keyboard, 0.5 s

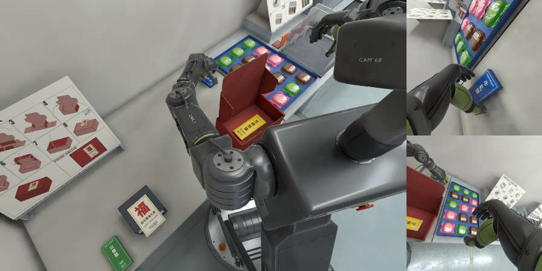R 396 464 600, 0 100 0, -41 0 91, 60, tips 15 9 124, 21 84 125, 4 85 125, -12 85 122, -28 87 109. L 19 791 791, -23 94 25, -72 1 -69, 83, tips 15 2 124, 21 -96 125, 4 -96 125, -13 -97 122, -28 -97 106. Base. Camera 1597, 0 87 48, 100 0 0

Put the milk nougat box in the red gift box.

L> a1 f6 x1
